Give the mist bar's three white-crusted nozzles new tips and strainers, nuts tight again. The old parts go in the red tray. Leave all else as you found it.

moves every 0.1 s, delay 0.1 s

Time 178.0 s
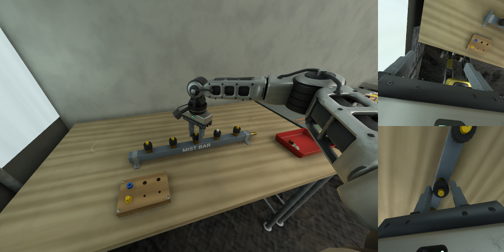C534 R508583355500600500415500553040e571521320 L401509282500600500594500534110e395476214 E480534

R500500500500442500500
R499499500500442500500
R500500500500443500500
R500501500500443500500
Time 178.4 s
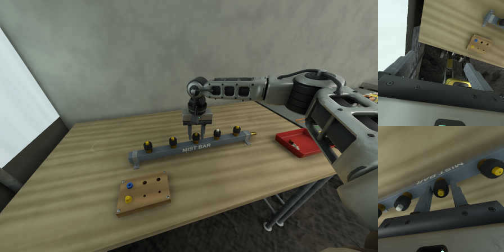C534 R508583355500600500404500472040e571522320 L401509282500600500594500534110e395476214 E480534

R500500500500443500500
R500500500500442500500
R500500500500442500500
R500500500500443500500e500500500
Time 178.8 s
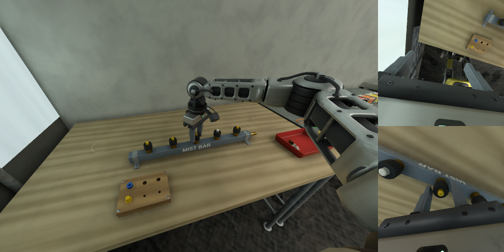C534 R508583355500600500457500410040e571523320 L401509282500600500594500534110e395476214 E480534

R500500500500443500500
R500500500500443500500
R500500500500443500500
R500500501500442500500
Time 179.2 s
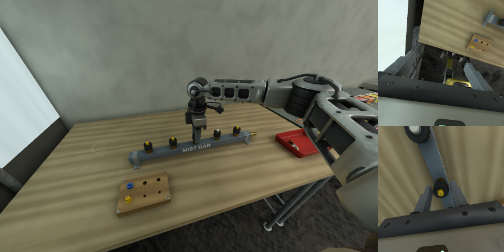C534 R508584355500600500537500407040e572524320 L401509282500600500594500534110e395476214 E480534

R500500500500442500500
R500500500500443500500e499498500
R500500500500443500500
R500500500500443500500
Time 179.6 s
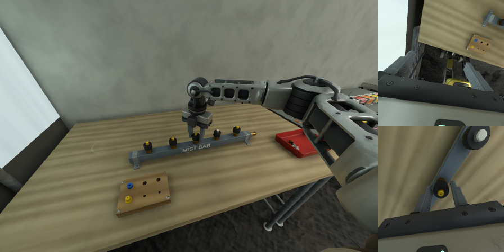C534 R508583355500600500594500466040e571524320 L401508282500600500594500534110e395476214 E480534

R500500500500442500500
R500500500500442500500
R500500500500443500500
R500500500500447500500
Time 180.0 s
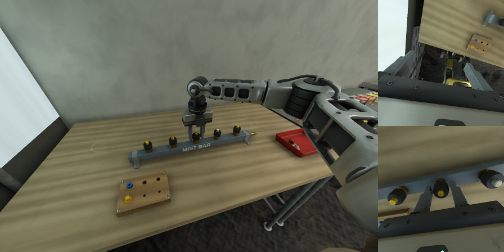C534 R508583355500600500588500547040e572525321 L401508282500600500594500534110e395476214 E480534

R500500500500466500500
R500500500500491500481
R500500500500521500500e500497500
R500500500500544500500
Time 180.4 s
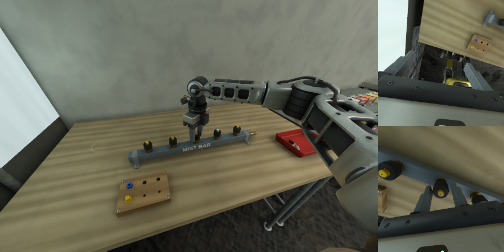C534 R508583355500600500566501575030e572525321 L401508282500600500594500534110e395476214 E480534

R500500500500555500500
R500500500500557500500
R500500500500558500500e499495500
R500500500500558500500
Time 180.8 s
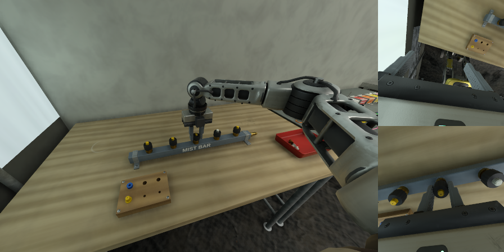C534 R508584355500600500600500506030e572524320 L401509282500600500594500534110e395476214 E480534

R500500500500557500500
R500500500500557500500
R500500500500558500500
R500500500500558500500
